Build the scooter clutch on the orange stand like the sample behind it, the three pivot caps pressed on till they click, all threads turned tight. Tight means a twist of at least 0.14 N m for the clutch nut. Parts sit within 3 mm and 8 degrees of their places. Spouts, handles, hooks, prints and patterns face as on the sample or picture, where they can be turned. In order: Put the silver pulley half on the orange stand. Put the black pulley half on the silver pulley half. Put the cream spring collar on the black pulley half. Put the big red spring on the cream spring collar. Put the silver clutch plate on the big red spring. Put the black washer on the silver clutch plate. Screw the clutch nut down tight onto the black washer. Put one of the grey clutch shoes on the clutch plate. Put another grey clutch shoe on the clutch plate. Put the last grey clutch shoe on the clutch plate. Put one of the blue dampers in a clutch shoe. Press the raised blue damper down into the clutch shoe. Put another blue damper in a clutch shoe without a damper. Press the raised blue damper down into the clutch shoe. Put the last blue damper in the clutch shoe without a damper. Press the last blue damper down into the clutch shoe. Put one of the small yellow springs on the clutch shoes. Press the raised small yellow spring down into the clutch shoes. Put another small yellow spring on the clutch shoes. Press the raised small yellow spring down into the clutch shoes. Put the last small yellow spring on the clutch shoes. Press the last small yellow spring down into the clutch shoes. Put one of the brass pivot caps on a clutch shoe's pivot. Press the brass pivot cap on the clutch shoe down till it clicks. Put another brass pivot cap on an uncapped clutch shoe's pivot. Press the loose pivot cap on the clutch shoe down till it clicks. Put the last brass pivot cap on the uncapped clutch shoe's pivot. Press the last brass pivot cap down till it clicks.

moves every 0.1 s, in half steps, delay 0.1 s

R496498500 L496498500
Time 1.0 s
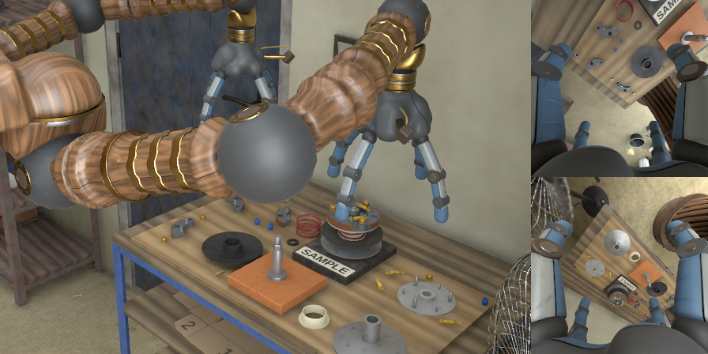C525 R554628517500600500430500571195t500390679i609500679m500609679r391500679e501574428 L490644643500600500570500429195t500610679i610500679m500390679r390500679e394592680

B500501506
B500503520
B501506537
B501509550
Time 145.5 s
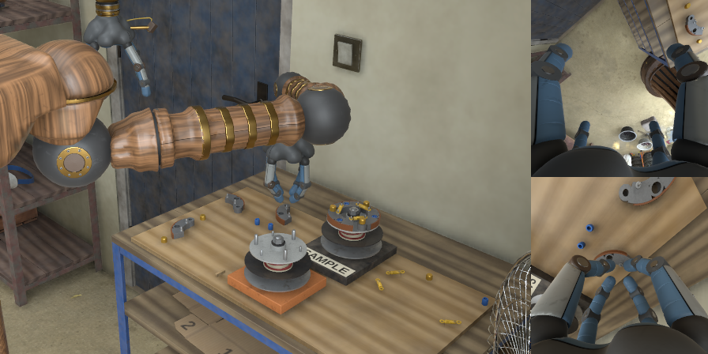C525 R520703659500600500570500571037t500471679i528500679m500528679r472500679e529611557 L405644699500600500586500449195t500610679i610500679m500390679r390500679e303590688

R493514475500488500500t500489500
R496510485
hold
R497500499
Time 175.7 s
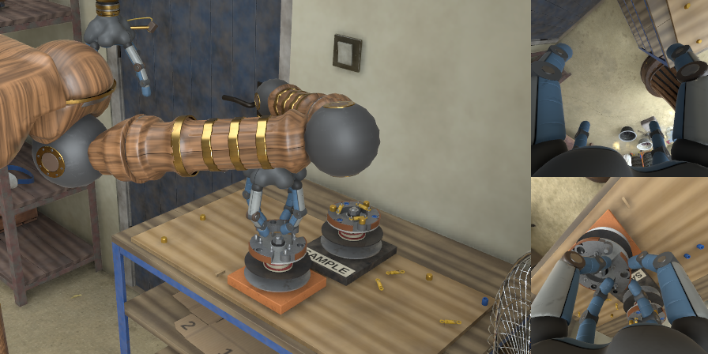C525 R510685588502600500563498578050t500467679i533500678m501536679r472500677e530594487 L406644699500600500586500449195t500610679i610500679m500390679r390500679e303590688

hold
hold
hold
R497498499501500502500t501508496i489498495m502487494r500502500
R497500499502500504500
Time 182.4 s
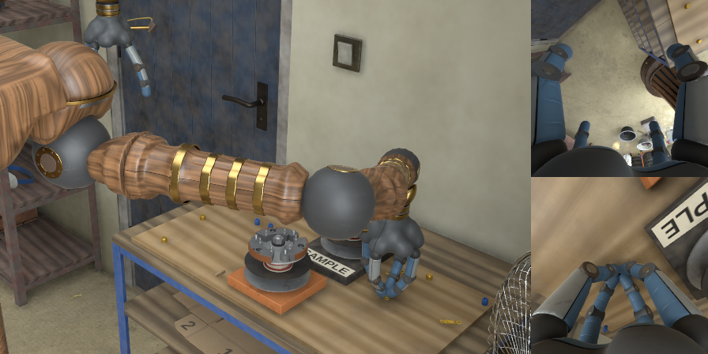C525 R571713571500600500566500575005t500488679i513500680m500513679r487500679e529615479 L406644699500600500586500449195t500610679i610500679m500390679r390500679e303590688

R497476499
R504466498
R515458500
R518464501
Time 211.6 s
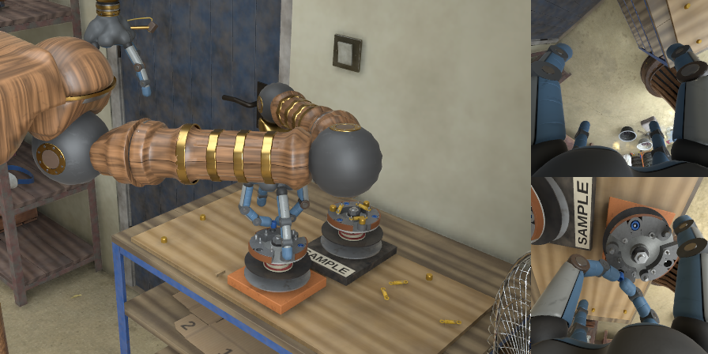C525 R510688591500600501402500478007t500487662i618500676m500513662r384500677e531603489 L406644699500600500586500449195t500610679i610500679m500390679r390500679e303589689

R497498499i498500500m498490494
hold
R496502500497500499500
R494504501t500507495i499500500m500490493
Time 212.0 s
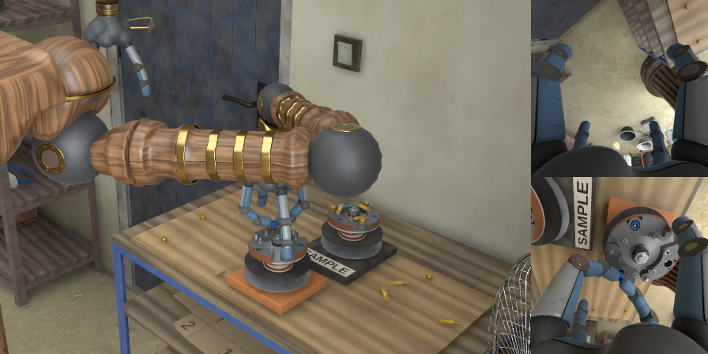C525 R510688590500600500402500478007t500487662i616500677m499513662r384500677e532603490 L406644699500600500586500449195t500610679i610500679m500390679r390500679e303589689

R494506502
R496508500
R497508499
R497506499t500505497i498500501m499493495r501500500
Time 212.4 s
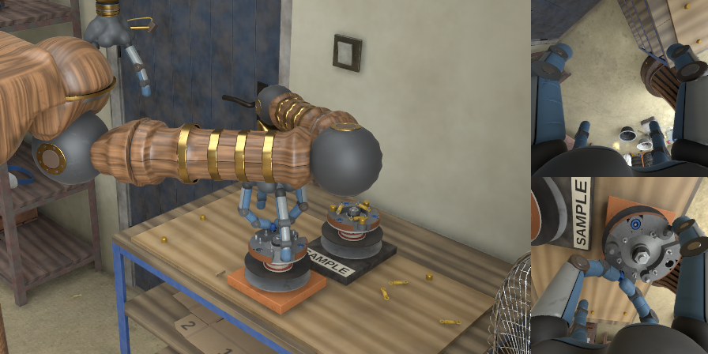C525 R510690591500600499402500478007t500487662i617500676m500513662r384500677e532604490 L406644699500600500586500449195t500610679i610500679m500390679r390500679e303589689

R498504501
Rt500506496m499491494
Rt500507495m500490493r499500500
hold
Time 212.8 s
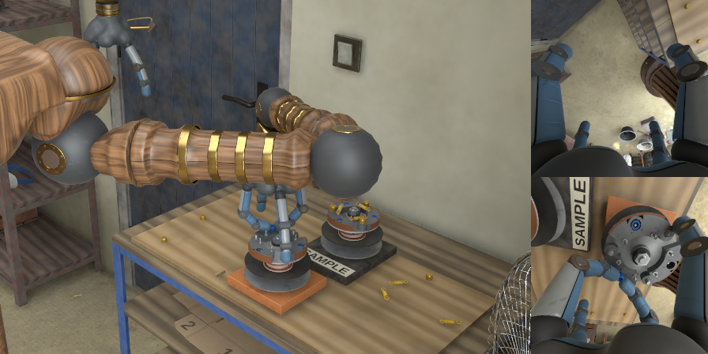C525 R510690591500600499402500478007t500487662i618500676m500513662r385500677e532604491 L406644699500600500586500449195t500610679i610500679m500390679r390500679e303589689

Rt500505497i498500501m500492495
Rt500502499i499500500m500497498r501500500
Rt500499500i499500500m500501500
Rt500498500i499500500
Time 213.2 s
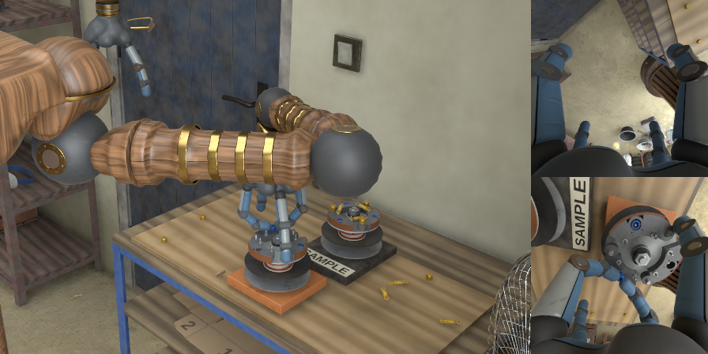C525 R510690591500600499402500478008t500487662i618500675m500514662r385500677e532604491 L406644699500600500586500449195t500610679i610500679m500390679r390500679e303589689

Rm500501500
Ri499500501
R497496499
R497488499m499500500
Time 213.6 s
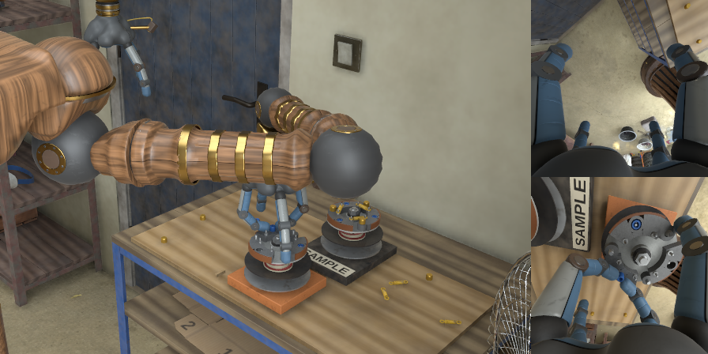C525 R510690591500600499402500478011t500485662i619500675m500515662r385500677e532604491 L406644699500600500586500449195t500610679i610500679m500390679r390500679e303589689

R497482499501498502500
R489482496499498507500
R482488493498500510500i505500498r494500497
R480494493497502512500i515500492m501501500r482500490e502500504
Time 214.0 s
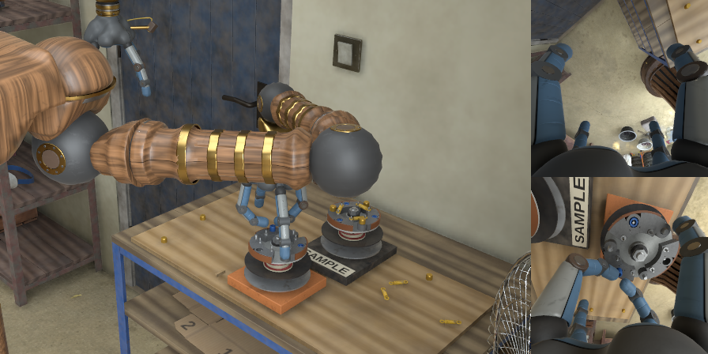C525 R508687590496600498403496477011t500485662i618500676m499515662r385500677e532604490 L406644699500600500586500449195t500610679i610500679m500390679r390500679e303589689

R482498494497500512500t500499500i517500490r479500489e502506506
R489502496499500507500i516500489r480500488e502510504
R494508496i514500490r486500490
R497512497i510500492
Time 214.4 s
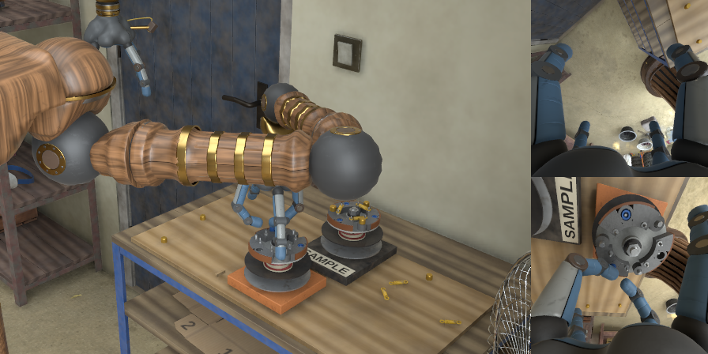C525 R506688589490599497403490478012t500485661i638500664m500516663r361500663e532605489 L406644699500600500586500449195t500610679i610500679m500390679r390500679e303590688

R497516499t500499502i507500495r495500496
R497518499r495500496
R497520499t500497504r496500496
R499522498t500496505r498500498
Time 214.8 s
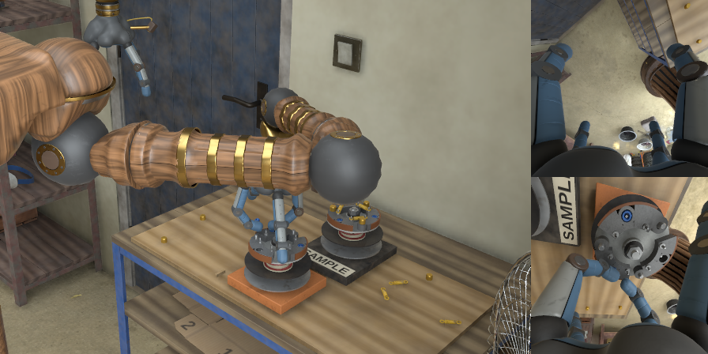C525 R506691589491600497403490478010t500487660i645500658m500516663r356500660e532607490 L405644699500600500586500449195t500610679i610500679m500390679r390500679e303590689

R499522498r498500498
R500524500t500495506m500500501r497500498
R502528499t500493508
Rm500499503
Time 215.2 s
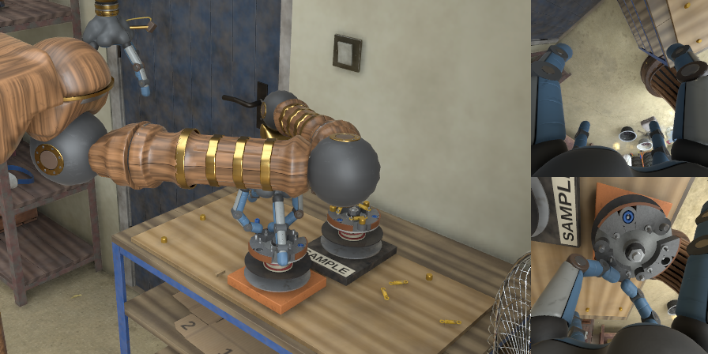C525 R506692589491600498403491478010t500488658i645500659m500517661r356500660e532607490 L405644699500600500586500449195t500610679i610500679m500390679r390500679e303590689

R499528498t500491510
Rt500497504m500496499
Rt500502500i496500503m500490494r507500505
R499524498t500504498i495500505m500487491r508500506
R495506498t500499502i497500502m500495497r504500503
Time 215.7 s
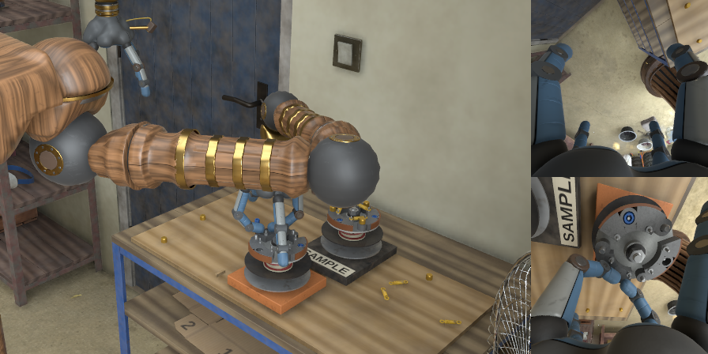C525 R507692590492600498403492478000t500491655i643500661m500511657r359500661e532608490 L405644699500600500586500449195t500610679i610500679m500390679r390500679e303590689

R494482501t500492506i503500498m500506504r496500498e501486508
R492452512499506503500t500489507i505500495m500511507r493500495
R493430525498514501500t500491505i505500496m500511507r494500495
R491436545497524499500
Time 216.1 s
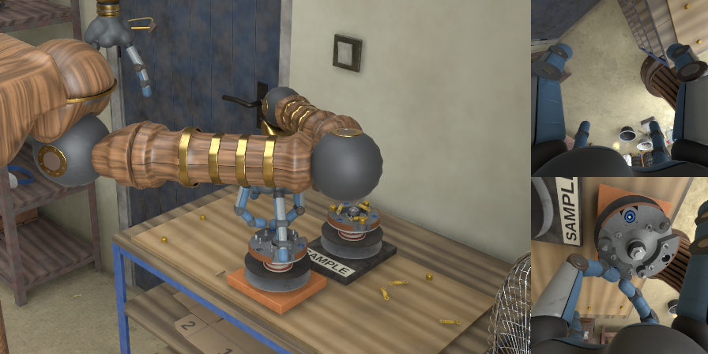C525 R506686592491600497402491482013t500483661i644500659m500515660r356500659e532602492 L406644699500600500586500449195t500610679i610500679m500390679r390500679e303590688

R490458563497532497500t500498501e513470575
R491484571498536496500r496500496e511478582
R492504573498536496500r495500496
R491516571498536496500
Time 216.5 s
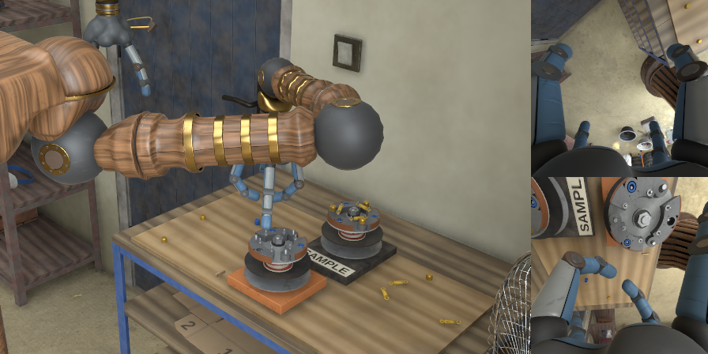C525 R505679606493600497400493507021t500480663i646500657m500520663r357500661e534597509 L405644699500600500586500449195t500610679i610500679m500390679r390500679e303589689

R491524569499536494500
R491534569501536493500r499500499e502516582
R491542569502536495500e499516579
R491548569500536496500
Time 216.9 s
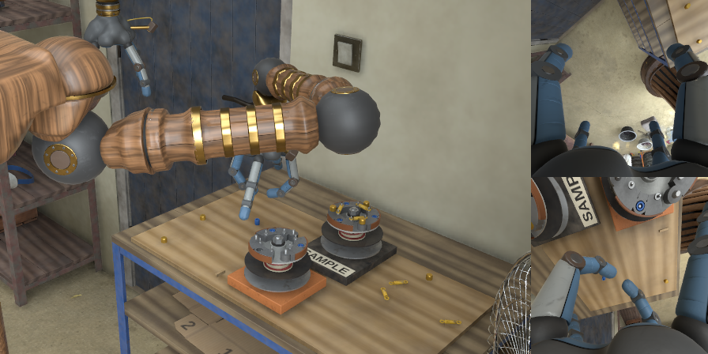C525 R504685622496600498406497534021t500480663i646500658m500520663r353500657e535600526 L406644699500600500586500449195t500610679i610500679m500390679r390500679e303589688

R491552571500534496500
R491560571502534495500
R492566567502534495500
R494566557502530495500e487540566
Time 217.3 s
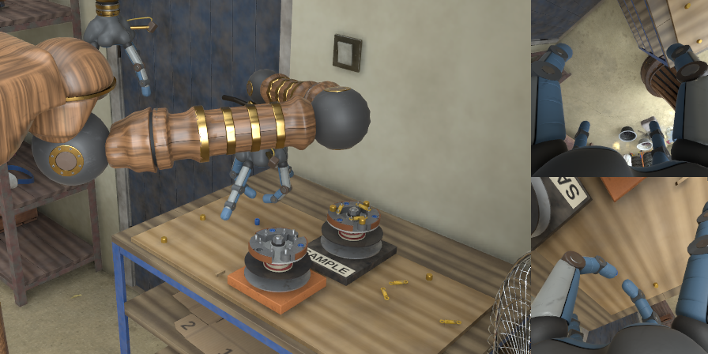C525 R502698638498600498419500558021t500480663i646500658m500520663r353500657e533608543 L405644699500600500586500449195t500610679i610500679m500390679r390500679e303589688

R496562545503524497500e489534555
R497550528503516497500
R497536512503508497500
R497516503
